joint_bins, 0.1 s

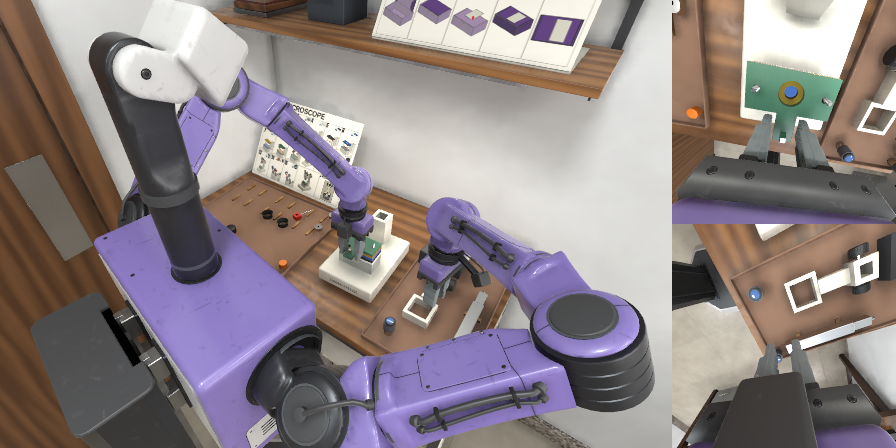R joints 130 43 51 115 -43 -84 -8, 450 -170 172, 0 0 -100, 100 0 0, 22. L joints 140 6 32 107 -22 -52 -105, 456 83 125, 0 0 -100, 22 -98 0, 34. Torso joints 824. Base. Camera -64 -403 812, 53 55 -64, 72 -69 0

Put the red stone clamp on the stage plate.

128 128 128 128 128 128 128 60 129 128 128 128 129 127 128 109 128 128 128 128
